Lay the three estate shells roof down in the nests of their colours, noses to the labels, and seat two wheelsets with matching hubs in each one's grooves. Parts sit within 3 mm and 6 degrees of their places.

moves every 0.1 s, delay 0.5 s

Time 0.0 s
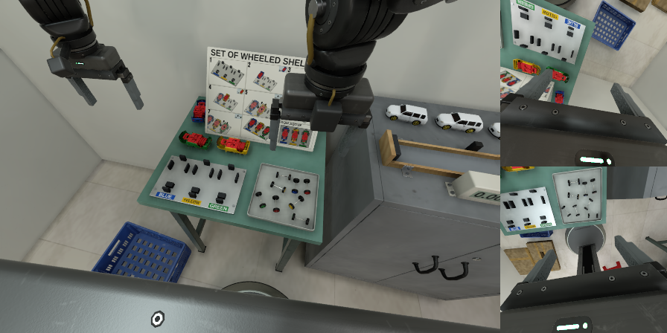C554 R526573313500600500599500490110e574469281 L419584355500600500401500510110e384502306

hold
B500500495
B500500481
R501500500 L501500500 B500500462
L503499501 B500500446
R504500500 L504499501 B500500436
B500500435
B500500439
L499500499 B500500449
B500500465
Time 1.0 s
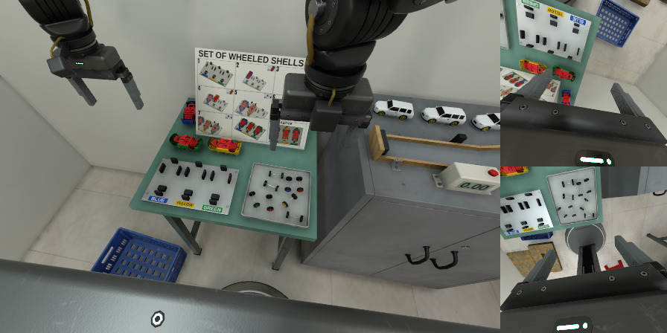C554 R527573313500600500599500490110e574469281 L420584355500600500401500510110e385502306

B500500484
R498500500 L498500499
L497500499
hold
hold
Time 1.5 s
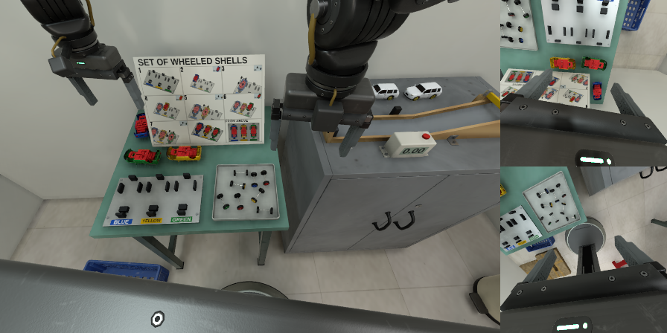C554 R527573313500600500599500490110e574469281 L420584356500600500401500510110e384502306

R501500500
hold
hold
hold
R505498497e510502501 L496503503500500500476
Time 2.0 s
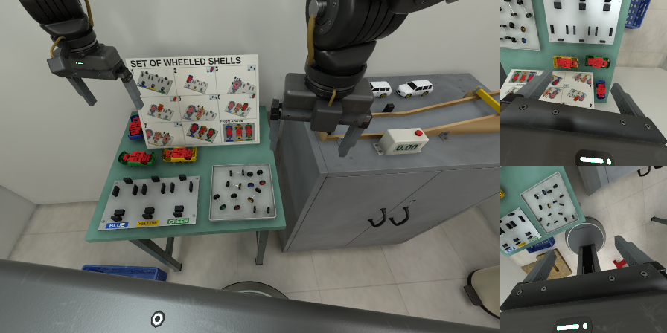C554 R526573313500600500599500490110e574469281 L419584355500600500400500510110e384502306

R514496494e521503500 L491508507501499500500
R526492489e535503496 L483515514502497500500
R535489485e543502489 L475521519503494500500
R541486481e550503484 L469526523504493500500
R543486480e551505479 L466529525505492500500
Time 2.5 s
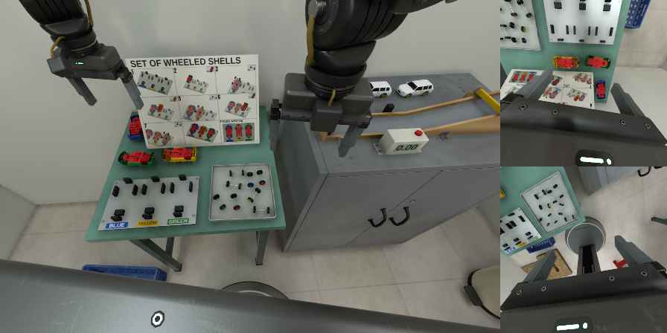C554 R527573313500600500599500490110e575469281 L419584356500600500401500510110e384502306

R544485479e552508477 L465530527505492500500e489528506
R544486480e550511476 L465530528505492500500e490530507
R539487483e544514481 L466530528505492500500e493530508
R534489485e536513482 L466531528505492501500e495531509
R523492489e524510487 L468532529505492501500e498534511
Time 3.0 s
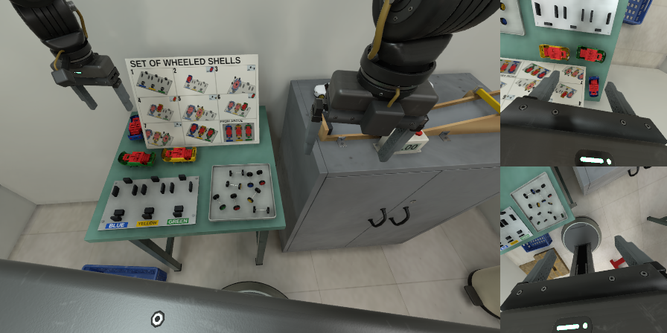C554 R545567306500600500599500490110e598471276 L406595366500600505400500500086e380510308

R514495494e514506493 L470533530505492501500e503533512
R506498497e506503498 L474536531505492501500e507534515
L480537532505492501500
L490538532504495501500
L499537531503497501500
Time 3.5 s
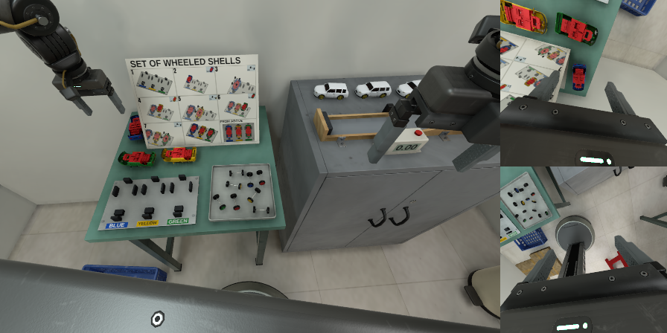C554 R563561298499600500599501490110e619478266 L388611380498599513401500486086e377527313

L507533527
L512527522
L511518515
L507511509
L503505504
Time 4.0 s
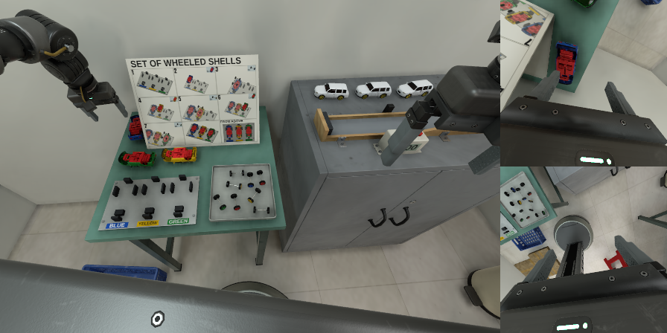C554 R565561297500600500599500490110e621478265 L379630395495598519403500475086e387543323

hold
R500500500
hold
L501501500
L503506500
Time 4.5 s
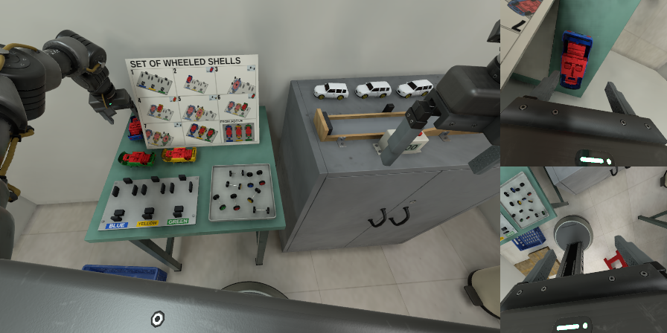C554 R565561297500600500599500490110e621478265 L383639402495598519403500475086e398553330

L505513499500500499500
L505518499
L503520500
L502516500
L500510500
L499504500
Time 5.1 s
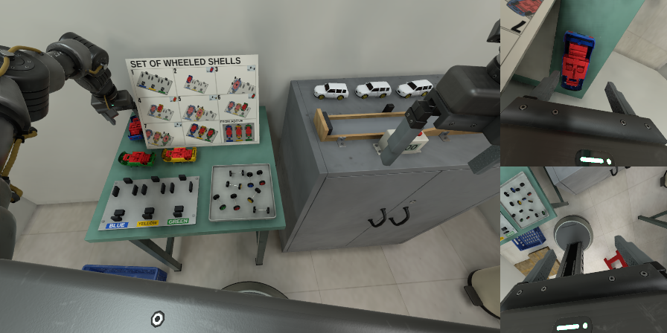C554 R565561297500600500599500490110e621478265 L384642402495598519403500475086e399554330

hold
hold
L501499500500500500460
hold
hold
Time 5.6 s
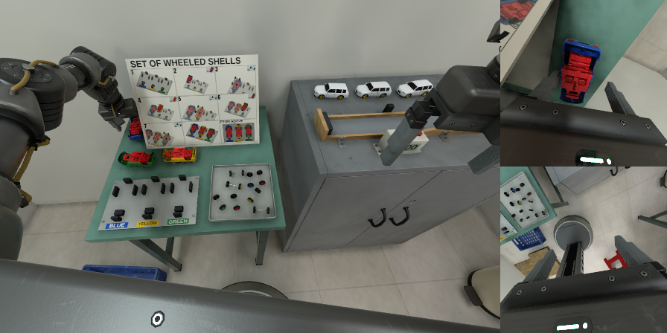C554 R565561297500600500599500490110e621478265 L385649402496598519403501475086e401560330

hold
hold
hold
hold
hold
L497494498
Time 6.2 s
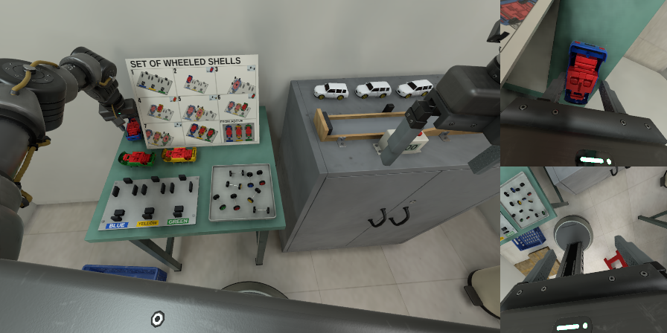C554 R565561297500600500599500490110e621478265 L385648402496598519403501475050e401560330

L493486496
L488473492
L486466487500501500500
L488469477500508500500e459467477
L493479469499517500500
L497489467499525500500
L500495471500531499500
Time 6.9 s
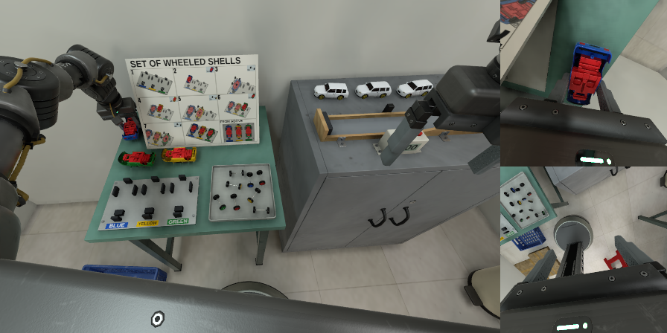C554 R565561297500600500599500490110e621478265 L383645401495598519403500475050e396555328

L501499473500533499500e472497476
L501499474499534500500
L502499474499534500500
L504498474500534500500e485500484
L505499474500534499500
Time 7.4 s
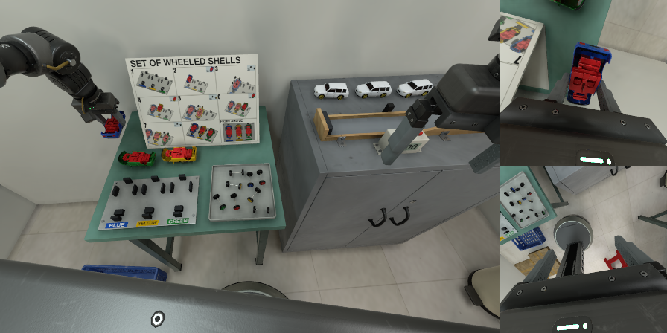C554 R565560297500600500599500490110e621478265 L379633388500598520400500502050e376542315

L505499475500534499500
L506499474500534500500e491500489
L507500474500534500500e492501490
L508500475500534500500
L509500475499534500500
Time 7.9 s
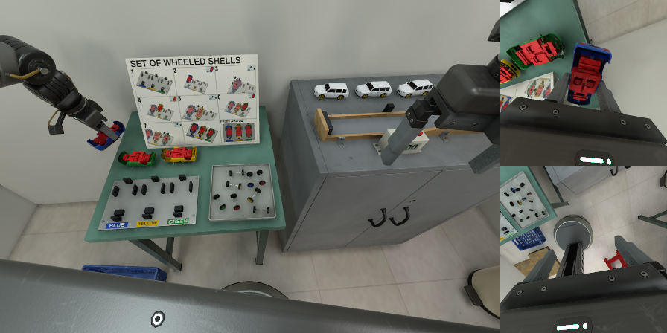C554 R565560297500600500599500490110e621478265 L380632375512598516419500559050e366542305

L510499476500534500500e496501495
L510500476500534500500
L511501476500534500500
L511500476499534500500
L511500476499534500500
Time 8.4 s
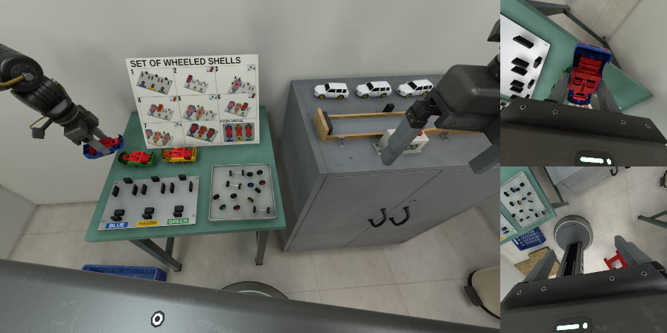C554 R565560297500600500599500490110e621478265 L385632360519598505474500596050e362541300

L512500476500534500500
L512500476500534500500
L511500476500533500500e503492502
L511501477499533500500e504493504
L511501477499534500500e502496503
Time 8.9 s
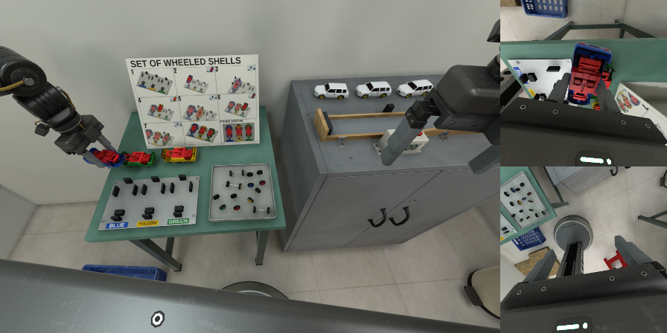C554 R565561297500600500599500490110e621478265 L390633349519598494528501596050e362541299

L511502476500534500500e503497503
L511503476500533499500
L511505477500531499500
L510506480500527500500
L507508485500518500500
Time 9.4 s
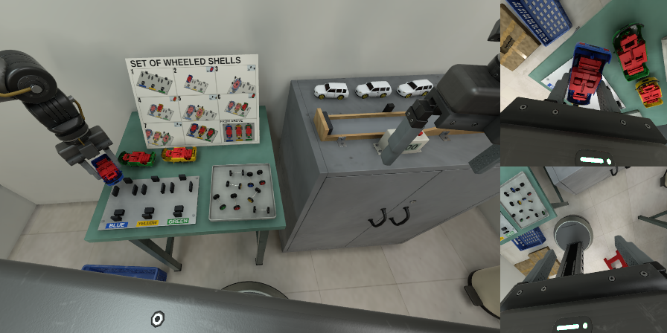C554 R565560297500600500599500490110e621478265 L396633337512598484578501562050e362538300

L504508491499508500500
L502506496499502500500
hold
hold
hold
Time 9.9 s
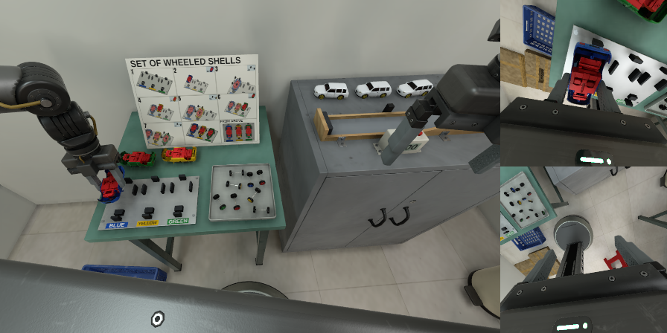C554 R565561297500600500599500490110e621478265 L402636326502598481599501513047e364538301

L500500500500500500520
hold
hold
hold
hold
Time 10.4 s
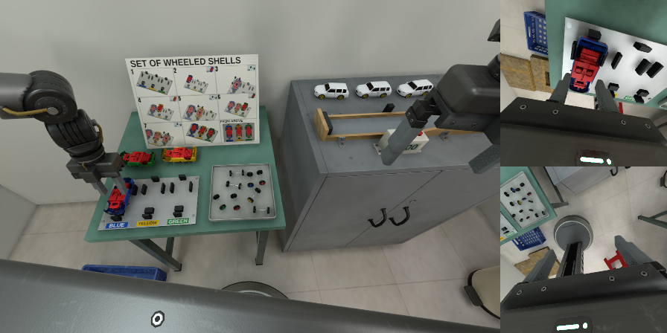C554 R565561297500600500599500490110e621478265 L402638324501598480600501509046e364539302

hold
L500501500501500500500
L500504501505501500500
L499508501509503500500
L499511501513504500500e488512485
L499513501513504500500e486518483
L500514500510503500500e488518486
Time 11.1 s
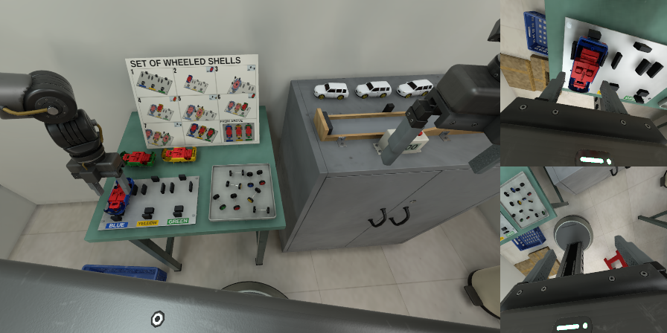C554 R565561297500600500599500490110e621478265 L402638324501598480600501509066e364539302

L500513500505501500500e494515493
L500510500
L500506500
L500502500
L500501500
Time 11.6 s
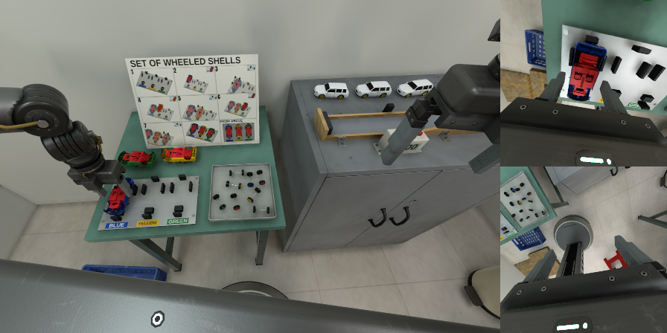C554 R565560297500600500599500490110e621478265 L402643325500600497600500503066e359545295

hold
L500500500500500500480
hold
hold
hold
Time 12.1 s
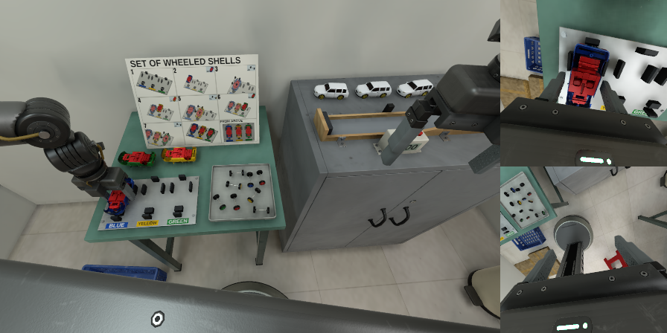C554 R565561297500600500599500490110e621478265 L402647325500600500600500503066e358548295

hold
hold
hold
hold
L500498500500499500500
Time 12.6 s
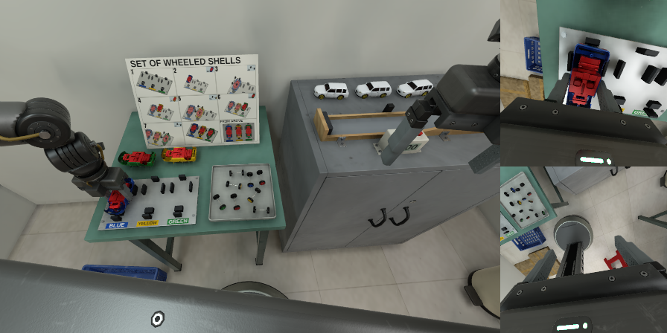C554 R565561297500600500599500490110e621478265 L402647325500600500600500503050e358548295

L501497500500498500500
L501498500500496500500
L501501499501496500500
hold
L500501500
L500501500
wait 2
L501500500499500500510
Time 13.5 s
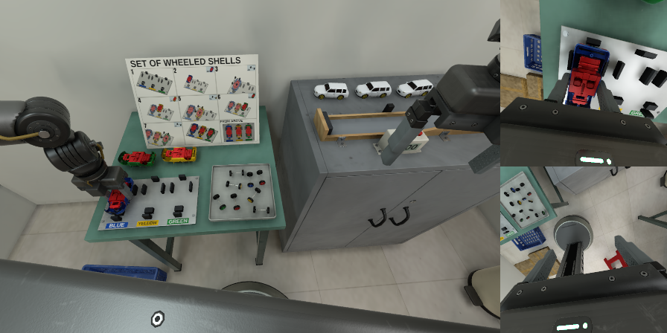C554 R565561297500600500599500490110e621478265 L402647325500600501600500508050e358548295

L500500500499500500508
L500500500
hold
hold
hold
hold
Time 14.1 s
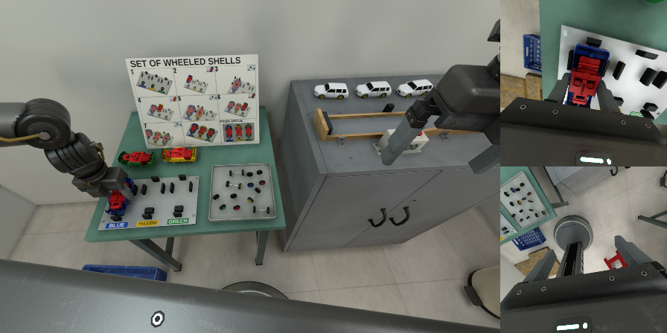C554 R565561297500600500599500490110e621478265 L402647325500600500600500508055e359548295

hold
L500493500
L501485500501499500500
L507477501501497500500
L515473502500494500500
L530477506499487500500
L543485509499480500500
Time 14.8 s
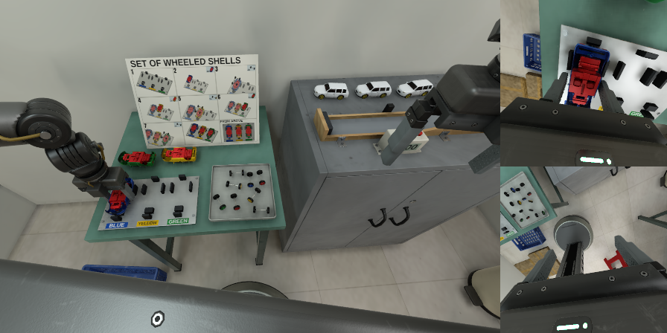C554 R565561297500600500599500490110e621478265 L402647325500600500600500508058e358548295

L553493510500476500500e537491543
L554498510500476500500e542492543
L555499510500475500500
L555499510500475500500
L555500510500475500500
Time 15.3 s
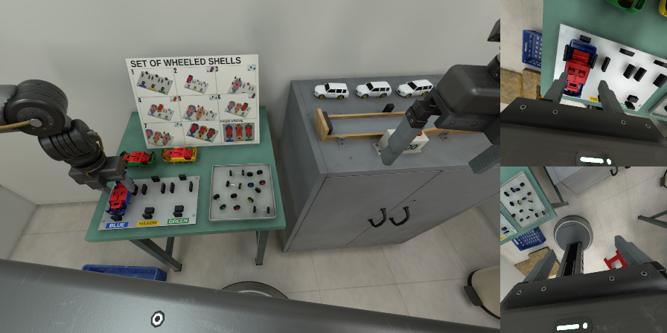C554 R565561297500600500599500490110e621478266 L411636327500600500598500522058e364543303

L555500510500474499500
L554500510500474499500e550500525
L554500510500475500500e552498523
L554499510500475500500
L555500510500475500500e555497515
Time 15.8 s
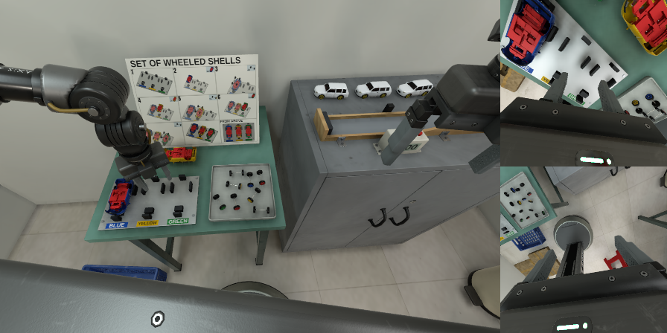C554 R565561297500600500599500490110e621478265 L439634333499600500579500561058e388541324

L554501510500475500500e556493511
L554500511501475500500
L552502510501476499500
L549508509500477499500
L540514508500481500500
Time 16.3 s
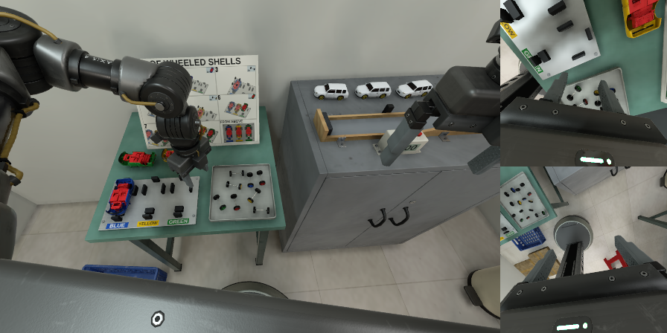C554 R565561297500600500599500490110e620479265 L467635338500600500544500590058e415541335

L529517506500486500500
L516517503501492500500
L507513501501497499500
L501507500
hold
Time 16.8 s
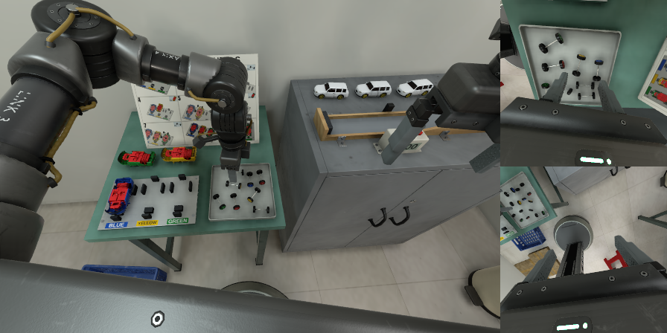C554 R565560297500600500599500490110e620478265 L494636344500600500502500600058e441543339

L499500500500500500500
hold
L500500500
L500504500
L500508500
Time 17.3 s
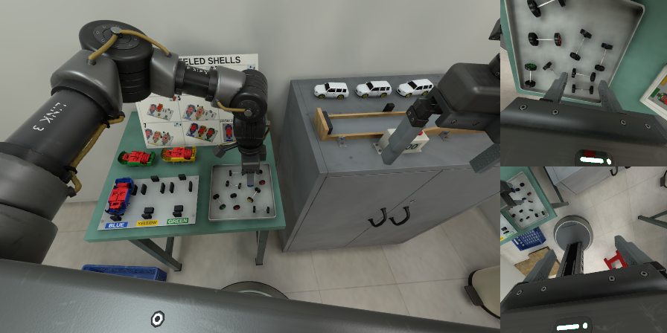C554 R565560297500600500599500490110e621478265 L500643345500600500492500600058e445548338

L500511500
L500512500
L500510500e504502500
L500506500e503500500
L500502500e501500500
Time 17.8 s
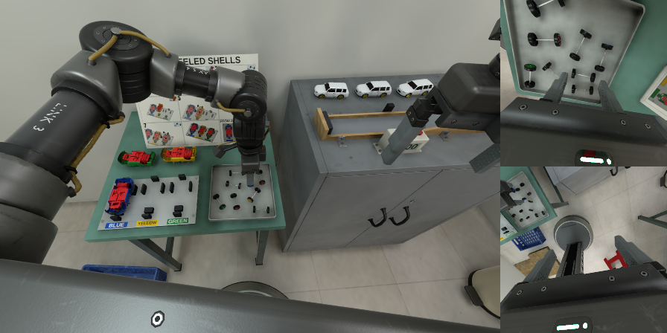C554 R565560297500600500599500490110e621478265 L500644345500600500492500600058e445550339

Le499502500
hold
L500500500500500500487
hold
hold
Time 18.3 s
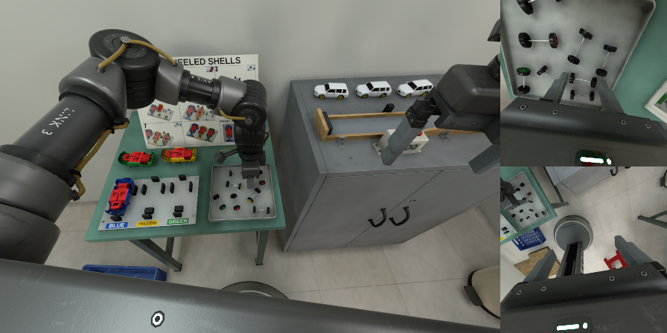C554 R565561297500600500599500490110e620478265 L500649345500600500492500600058e447552338

hold
hold
hold
L499494499
L498486499
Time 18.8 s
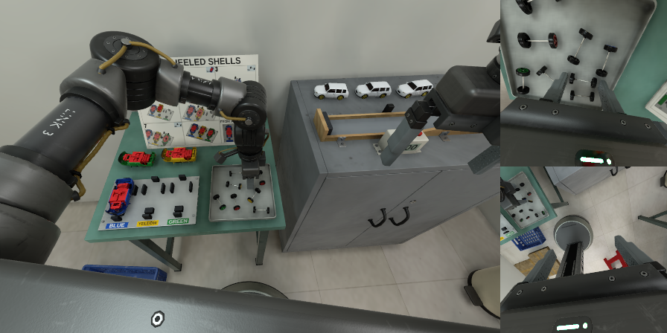C554 R565561297500600500599500490110e621478265 L500649345500600500492500600049e446552338

L494475498500503500500
L486469496500508500500
L471473493500515500500
L457482489500521500500
L450491486500524500500
L448496486499524500500e453489494
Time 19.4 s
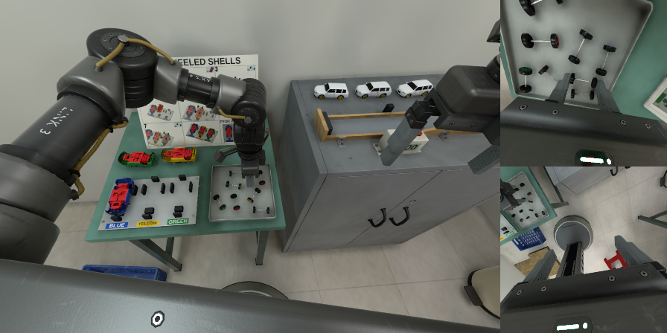C554 R565561297500600500599500490110e621478265 L499645345500600500493500600048e445548338

L448499486499524500500
L447500485499525501500
L448500485500525500500
L447500485500524500500
L447500486500524500500
